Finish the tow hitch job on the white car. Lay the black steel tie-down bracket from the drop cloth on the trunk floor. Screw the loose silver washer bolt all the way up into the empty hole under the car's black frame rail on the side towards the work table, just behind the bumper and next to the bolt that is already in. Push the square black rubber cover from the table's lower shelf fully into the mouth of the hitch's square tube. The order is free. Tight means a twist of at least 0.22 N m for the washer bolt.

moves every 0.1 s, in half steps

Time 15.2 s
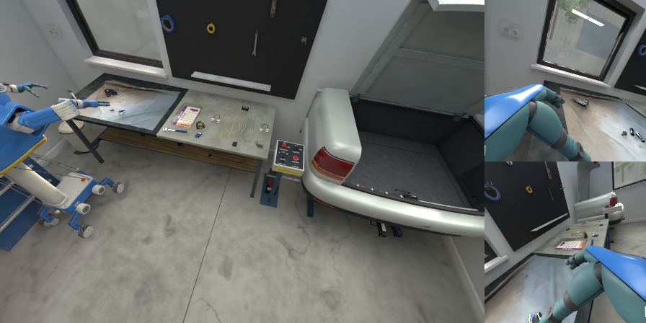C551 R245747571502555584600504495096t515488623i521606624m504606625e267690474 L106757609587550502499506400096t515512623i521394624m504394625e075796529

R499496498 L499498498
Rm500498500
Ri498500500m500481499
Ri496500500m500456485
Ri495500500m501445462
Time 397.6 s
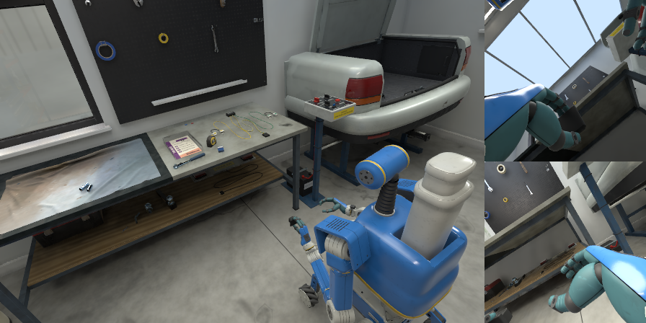C532 R598779544402522499497488599049t516515624i521578625m504578626e696796459 L551785523451500587500600500043t515482624i521425626m505424625e579798400

Lt504469492i499520495m500511497 B500498500
B500496500
B500492500
Lt503468491 B500487500
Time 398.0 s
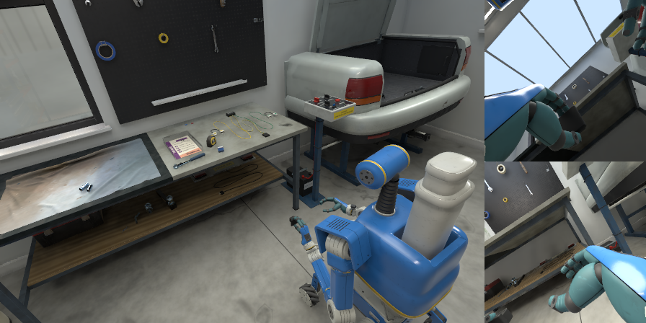C532 R600779545402522499497488599049t516515624i521578625m504578626e698796460 L553785524451500587501600500043t516482624i521425626m505424625e580798401

B500483500
B499480500
Lt503466490i499522494m500512497 B499476500
B500473500
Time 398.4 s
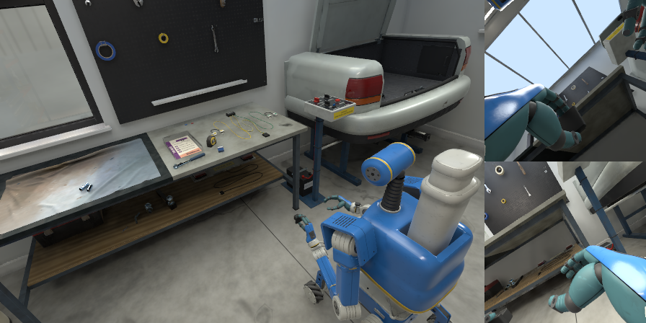C532 R608778549402522499497488599049t516515624i521578625m504578626e705796464 L561785528451500587501600500043t516482624i521425625m505424625e587798404

B500470500
B500466500
B499462501
B499458501
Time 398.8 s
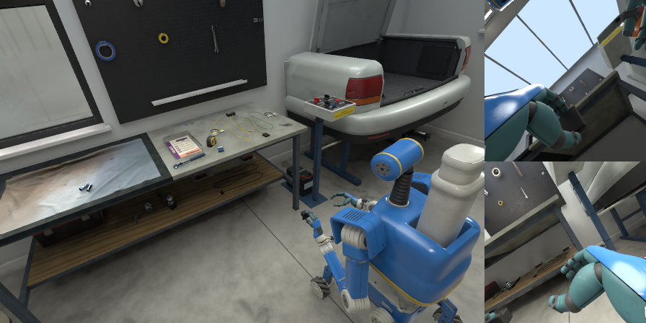C532 R620779556402522499497488599049t516515624i521578625m504578626e717796471 L574785535451500587501600500043t516482624i521425625m505424625e599798411

B499456500
B500453500
B500450500
B499446500
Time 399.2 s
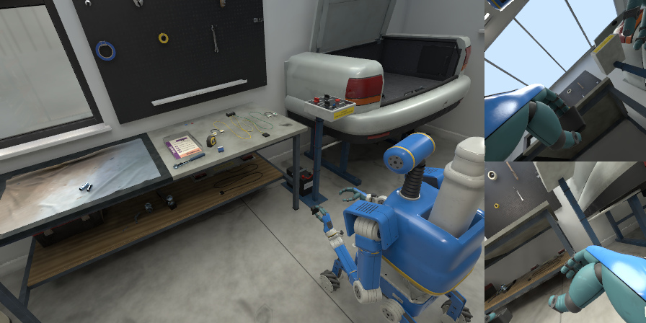C532 R637779566402522499497488599049t516515624i521578625m504578626e734796480 L591785545451500587501600500043t516482624i521425625m505424625e616798421

B499444500
Lt502467490i500521495 B499441500
B499439500
B499436500
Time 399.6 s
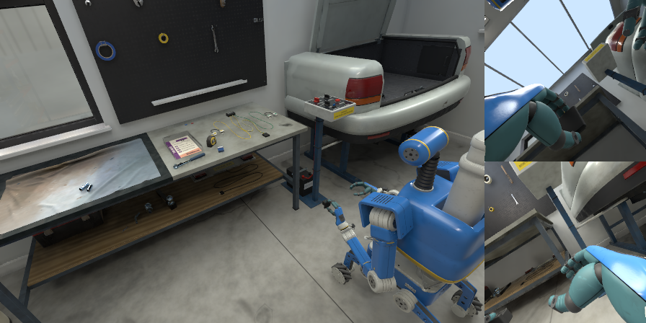C532 R659779578402522499497488599049t516515624i521578625m504578626e755796492 L613785557451500587501600500043t516482624i522425626m505424625e638798432

B499434501
B499431501
B499429500
B499428500
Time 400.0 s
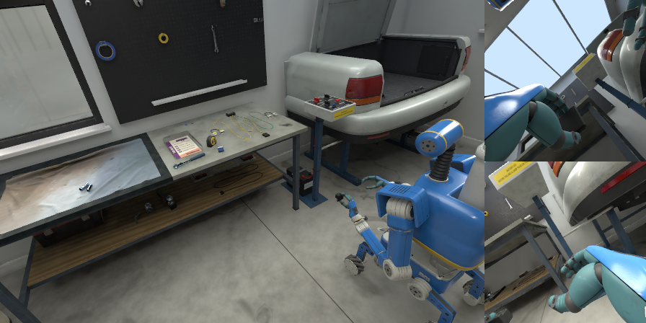C532 R684779592402522499496488599049t516515624i521578625m504578626e780796505 L638785570451500587501600500043t515482624i522425626m505424625e662798446

B499426500
B499425500
B499423500
B499423501
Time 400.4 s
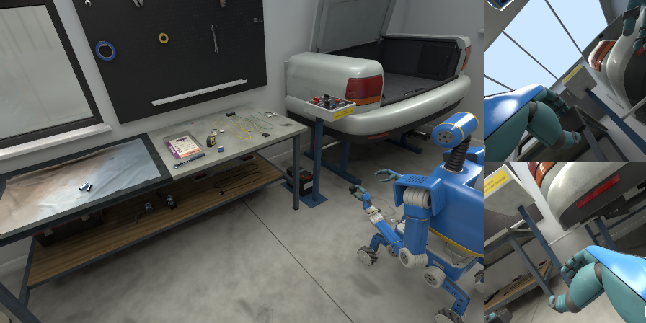C532 R711779607402522499496488599049t516515624i521578625m504578626e807796520 L665785586451500587501600500043t515482624i522425626m505424625e689798461

B499422501
B499422500
B499420500
B499419500
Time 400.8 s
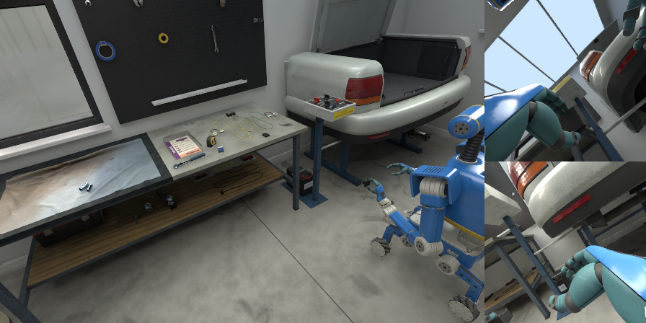C532 R740779623402522499496488599049t516515624i521578625m504578626e835796536 L693785601451500587501600500043t515482624i522425626m505424625e718798476

B499419500
B499419500
B499421501
B499420501
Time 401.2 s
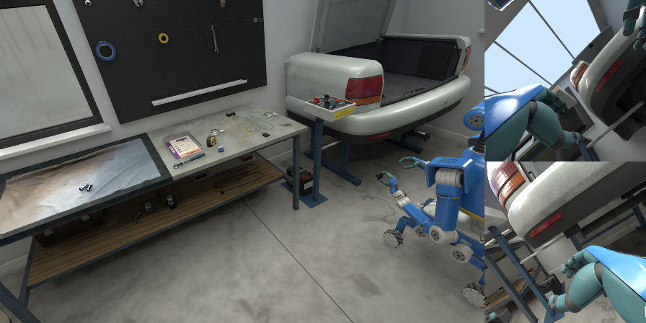C532 R769779639402522499496488599049t516515624i521578625m504578626e864796553 L722785617451500587501600500043t515482624i522425626m505424625e747798493

B498420500
B498421500
B499422500
B499423500
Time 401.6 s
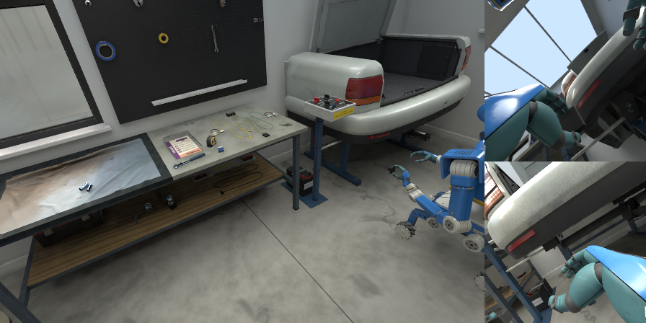C532 R798779655402522499496488599049t516515624i521578625m504578626e893796569 L751785633451500587500600500043t515482624i522425626m505424625e776798508

B499425500
B499426501
B499427501
B499429500
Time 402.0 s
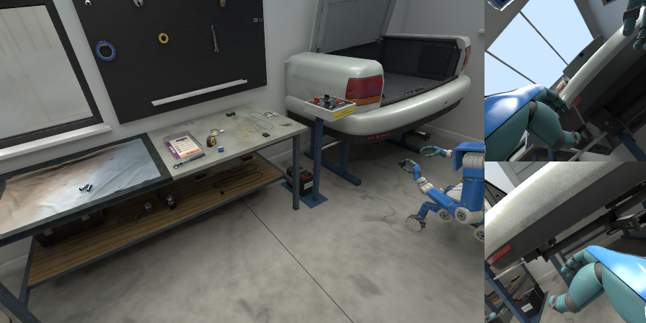C532 R824779669402522499496489599049t516515624i521578625m504578626e920796584 L778785648451500587500600500043t515482624i522425626m505424625e803798523

B499431500
B499432500
B499436500
B499438500
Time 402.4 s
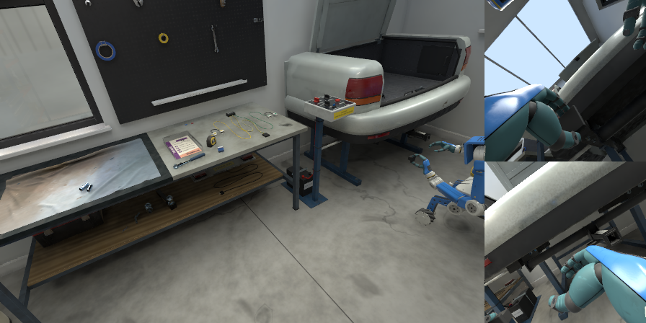C532 R849779683402522499496488599049t516515624i521578625m504578626e945796597 L802785662451500587500600500043t515482624i522425626m505424625e828798537

B499441500
B499442500
B500445500
B500448501
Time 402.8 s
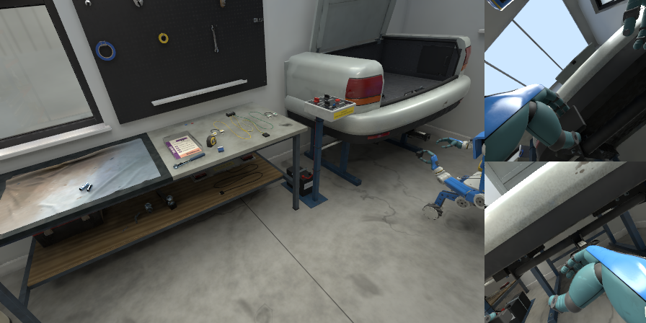C532 R869779695402522499496489599049t516515624i521578625m504578626e966796609 L823785673451500587500600500043t515482624i522425626m505424625e849798549

B500452501
B499454500
B499458500
B499461500
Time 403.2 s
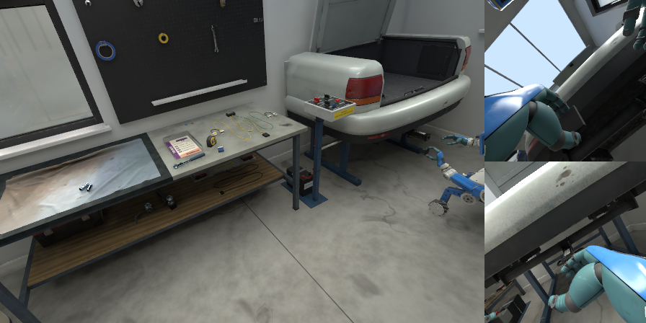C532 R885779704402522498496488599049t516515624i521578625m504578626e982796619 L839785682450500587500600500043t515482624i522425626m505424625e866798558

B500464500
B500467500
B500471500
B499475500
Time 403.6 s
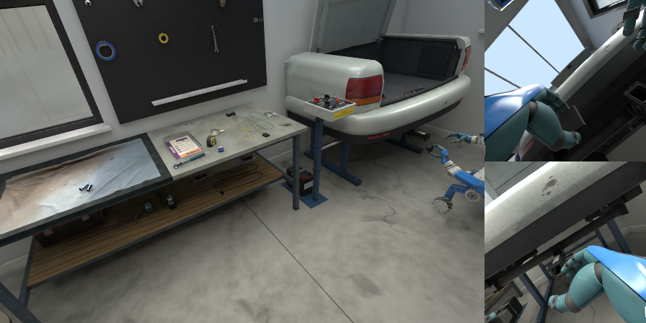C532 R897779710402522498496489599049t516515624i521578625m504578626e994796626 L850785689450500587500600500043t515482624i522425626m505424625e878798565

B499479500
B500483500
B500487500
B500490500
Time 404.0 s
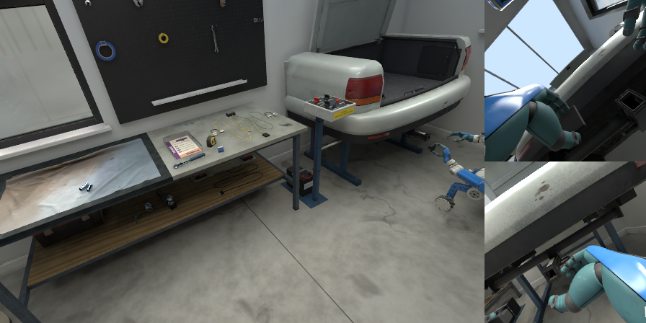C532 R902779713402522498496489599049t516515624i521578625m504578626e999796629 L856785692450500587500600500043t515482624i522425626m505424625e884798569

B500493500
hold
B503492500
B507479500
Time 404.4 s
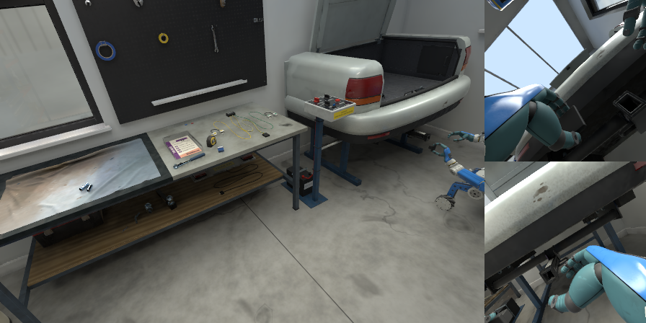C532 R904778715403522499496488599049t516515624i521578625m504578626e999796631 L858785693451500587501600500043t515482624i522425626m505424625e886798570

B512463501
B516451501
B519445500
B520445500
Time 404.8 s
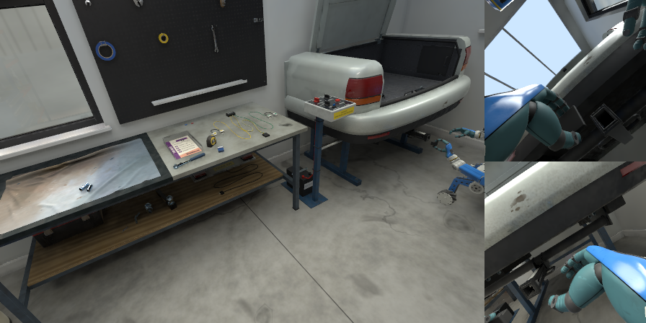C532 R919779731402522498496489599049t516515624i521578625m504578626e999796645 L872785710451500587500600500043t515482624i522425626m505424625e899798584

B518450500
B515459501
B510472500
B505486500
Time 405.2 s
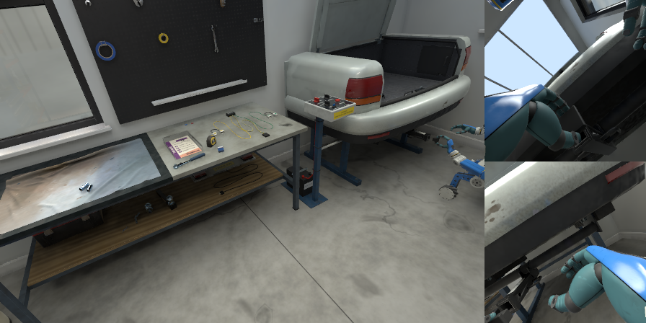C532 R929779744402522498496489599049t516515624i521578625m504578626e999796660 L883785723450500587500600500043t515482624i522425626m505424625e911798599

hold
hold
R498498499500500500500
hold
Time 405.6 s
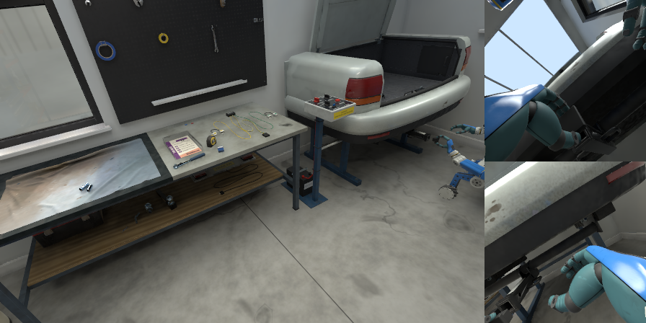C532 R929779744402522498496489599049t516515624i521578625m504578626e999796660 L882785722450500587501600500043t515482624i522425626m505424625e911797599

R503498500
hold
hold
hold
L496498499503504502500
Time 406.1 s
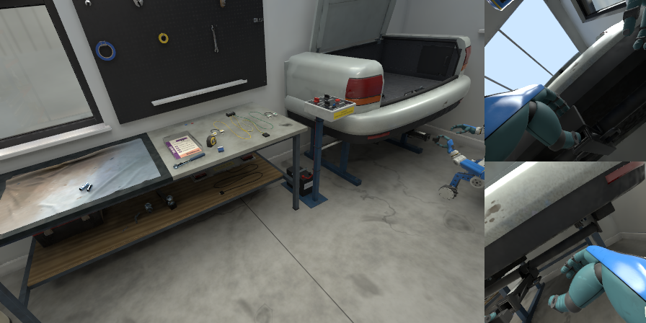C532 R929779744402522498496489599049t516515624i521578625m504578626e999796660 L883785722450500587500600500043t515482624i522425626m505424625e912798599

L488500499508510503500
L478502499513518507500
L471504499517522507500
L467504501520524510500
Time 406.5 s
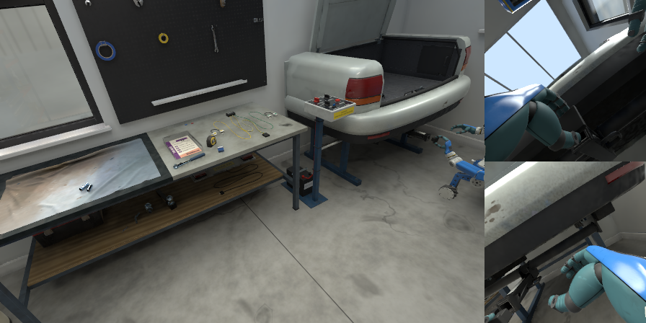C532 R929779744402522498496489599049t516515624i521578625m504578626e999796660 L880786722459492591497600507043t515482624i522425626m505424625e902797600

L467502501520524510500
L473500500516522509500
L480500500511516505500
L488500503506508502500
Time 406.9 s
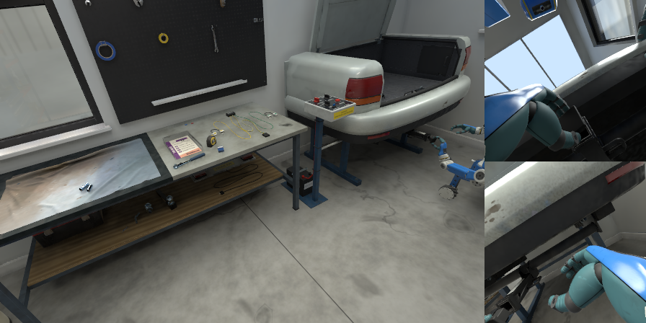C532 R929779744402522498496489599049t516515624i521578625m504578626e999796660 L875786723473480594494598519043t515482624i522425626m505424625e889795604

L491498509
L494498508502500501500
L496498509
L496500505
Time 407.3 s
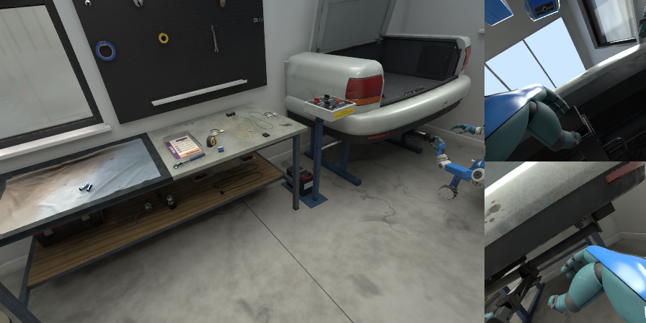C532 R929779744402522498496489599049t516515624i521578625m504578626e999796660 L874786724474479594494598520043t515482624i522425626m505424625e887796607

L494502501
L495504496
L495504496
L497502498
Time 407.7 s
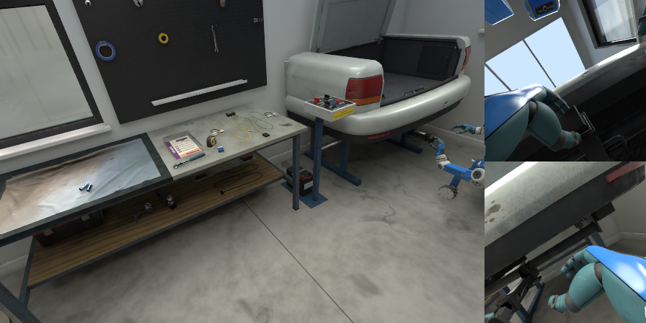C532 R929779744402522498496489599049t516515624i521578625m504578626e999796660 L873787724474479594494598520043t515482624i522425626m505424625e887796607

hold
L497498500498498499500
L498496503495496496500
L500494507492492494500
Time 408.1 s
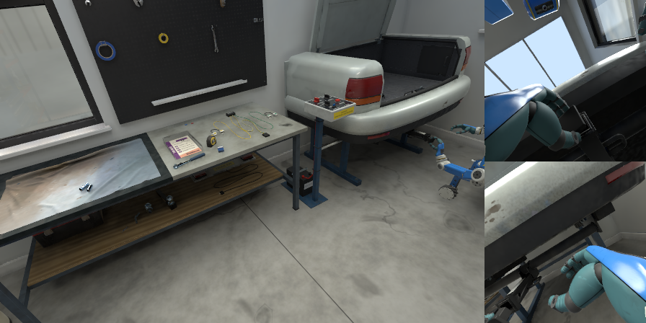C532 R929779744402522498496489599049t516515624i521578625m504578626e999796660 L872787724473480594494598519043t516482624i522425626m505424625e887796607

L501494508489488495500
L503492510487484493500
L502490511486482492500
L502490514484482491500
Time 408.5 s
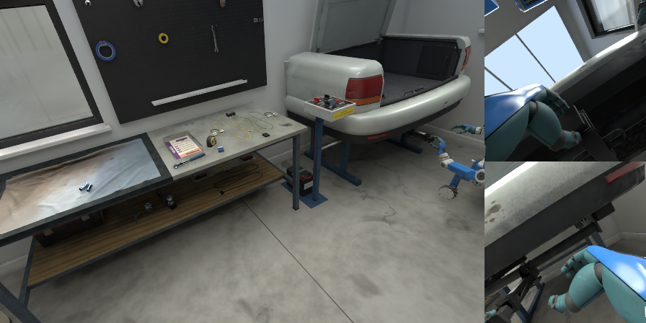C532 R929779744402522498496489599049t516515624i521578625m504578626e999796660 L873786725465488593497599512043t516482624i522425626m505424625e893797605

L501490516484484491500
L503490517483484493500
L501490516486484492500
L501492513
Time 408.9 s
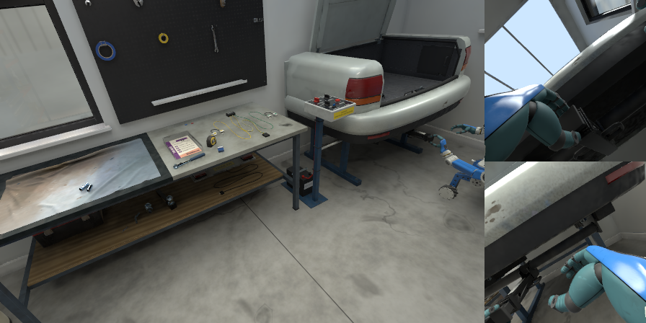C532 R929778744402522498496489599049t516515624i521578625m504578626e999796660 L873785727455499589501600502043t516482624i522425626m505424625e903798604

hold
hold
hold
L495498511
L492498514
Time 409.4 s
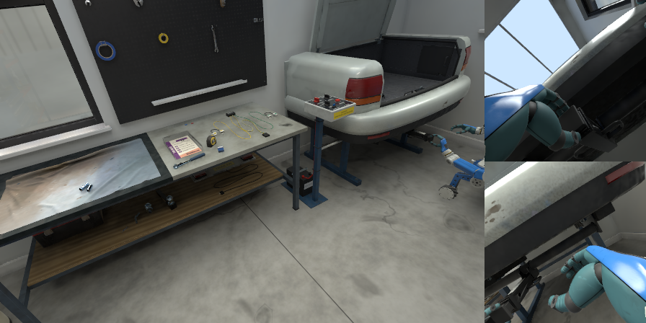C532 R929778744402522498496489599049t516515624i521578625m504578626e999796660 L873785727453500588502600501043t516482624i522425626m505424625e905799604

L491496519
L489496522
L489496522
L490496517
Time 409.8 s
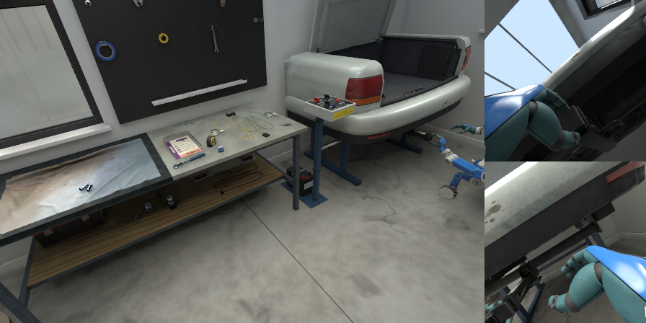C532 R929778744402522498496489599049t516515624i521578625m504578626e999796660 L872785730453500588502600501043t515482624i522425626m505424625e904799607

hold
L495496511
hold
hold
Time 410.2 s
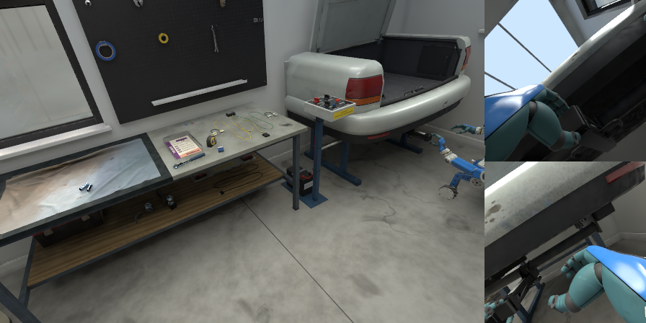C532 R929778744402522498496489599049t516515624i521578625m504578626e999796660 L872785730453500588502600501043t515482624i522425625m505424625e904799607

hold
Lt501483497i499511498m500506499
Lt500501500i500501500m500501500
Lt500502500i500498500m500498500
L495498506497500500500t500503500i500496500m500495500
Lt500506500i500492500m500490501
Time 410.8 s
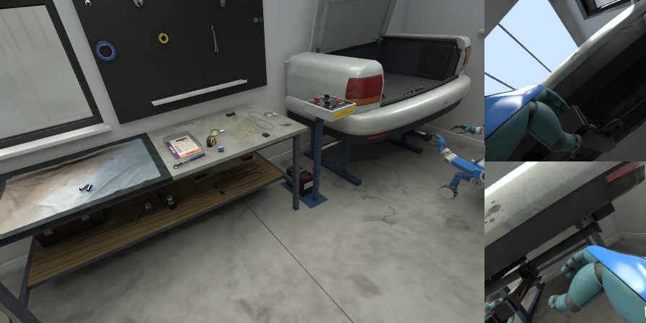C532 R929779744402522498496489599049t516515624i521578625m504578626e999796660 L872784731453501588502600500050t515487624i522421626m505422624e904799608

Li500492500m500489502
Lt500503500i500497500m499494501
Lt500499500m499501500
Lm500503500
hold
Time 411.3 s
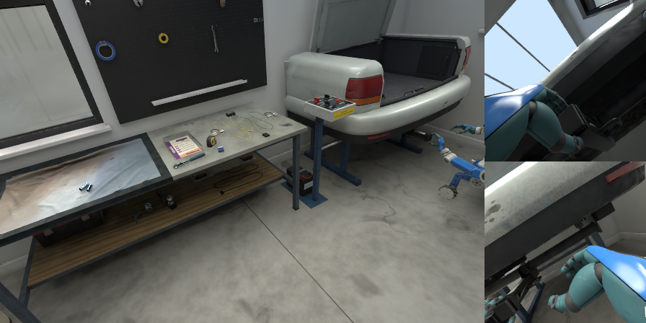C532 R929779744402522498496489599049t516515624i521578625m504578626e999796660 L871784731453501588502600500059t515490624i522417626m504415626e904799608

L501498498m500502500
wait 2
L501498498
L502498497
L504498495
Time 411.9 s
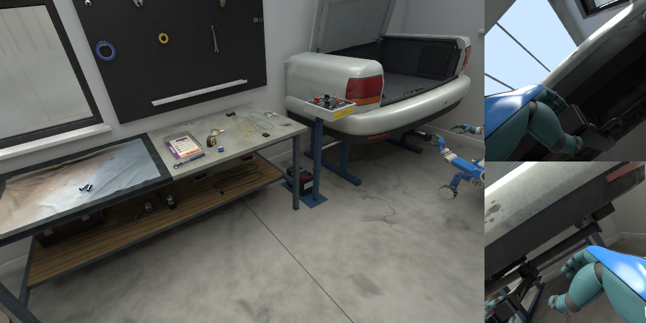C532 R929779744402522498496489599049t516515624i521578625m504578626e999796660 L871785731453501588502600500057t515489624i522417626m504417626e904799608

L507496490
L512496479
L514496478t500488500i500512500m500512500
L509498484m500513500
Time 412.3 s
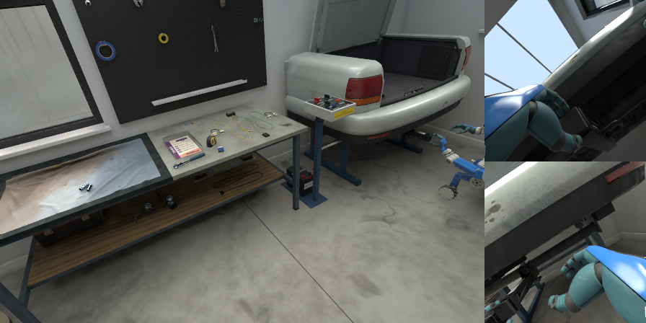C532 R929779744402522498496489599049t516515624i521578625m504578626e999796660 L873784728453501588502600500045t515484625i522423626m504424626e905799605

L503498492t500489500i500512500m500512500
Lt500497500m500500499
Lt500498500i500504500
Lt500497500i499501500m500498499
Li499505499m500503500
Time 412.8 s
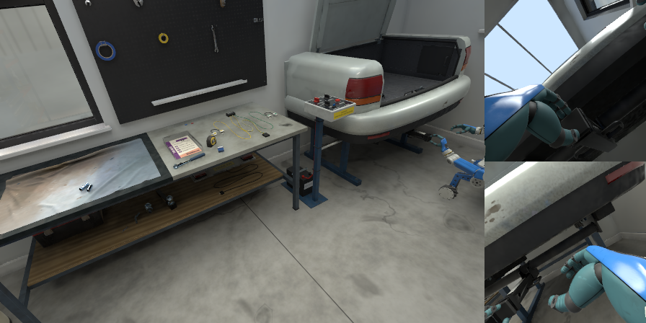C532 R929779744402522498496489599049t516515624i521578625m504578626e999796660 L874784727453501588502600500034t515477625i522430626m504426625e905798604

Lt500495498i499507498m500504499
L500498500t500496498
Lt500495499i500504499m500504499
L500496500t500496500i500503500m500503500
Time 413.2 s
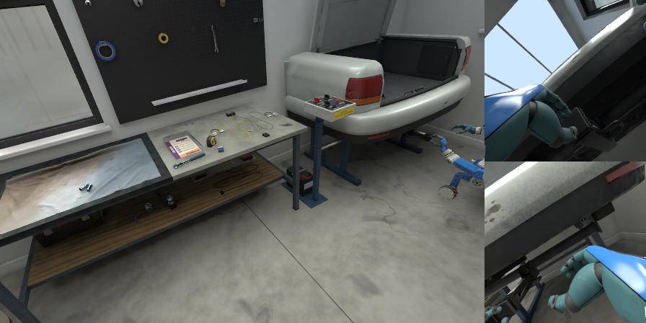C532 R929779744402522498496489599049t516515624i521578625m504578626e999796660 L874785727453501588502600500023t515471623i521436624m504430624e905799604

L498496503t500500501i500500501m500500501
L495498511t501486496i500508498m500505499
L490498517t500504501i500495501m500501501
L488500523i501493501
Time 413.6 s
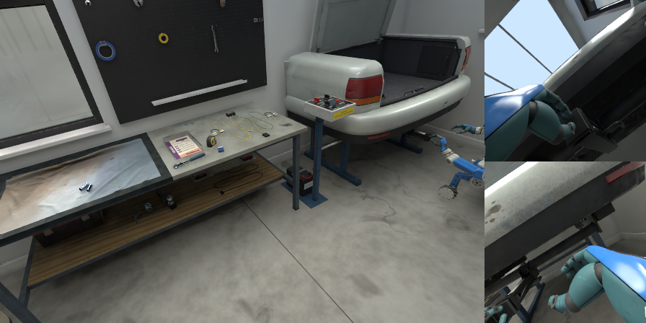C532 R929778744402522498496488599049t516515624i521578625m504578626e999796660 L873784728453501588502600500012t516463622i521439624m504433624e905799605

L484502528t499512503i501491501
L483502530t499513503i501491502
L482504531498500499500t498514503i500489502
L481504533t498515503i500488503m500497503
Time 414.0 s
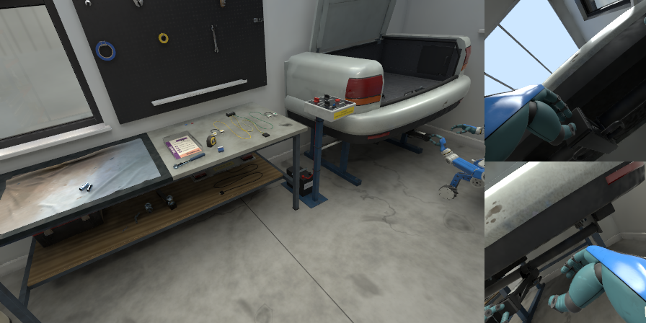C532 R929778743402522498496488599049t516515624i521578625m504578626e999796660 L873784729453500588502600501014t516466622i521438623m504435624e905799606

Lt498517503i500487503
L499502502500500500500t498519504i500486504m500496504
Lt498521504i501485504
Lt498518503i501486503m500496503
